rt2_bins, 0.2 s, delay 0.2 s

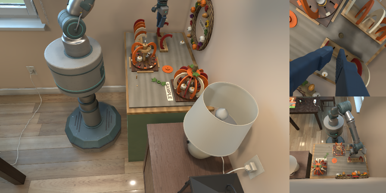R 571 255 1034, -1 -2 -100, -31 95 -1, 13. Base. Camera 321 -988 1755, 10 63 -77, 99 -8 6

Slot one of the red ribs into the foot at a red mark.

0 132 143 126 129 129 209 218 128 128 128
